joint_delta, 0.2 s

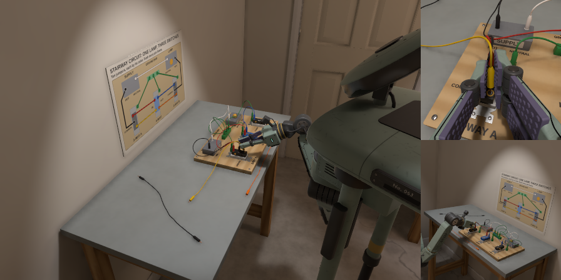R joints 72 33 -42 135 -99 92 -17, 662 -37 85, 63 64 -44, 72 -70 0, 7. Torso joints 618. Base. Camera -180 715 823, 69 -48 -54, -58 -81 -2

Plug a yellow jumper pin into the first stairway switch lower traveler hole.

R505497502501505506498493
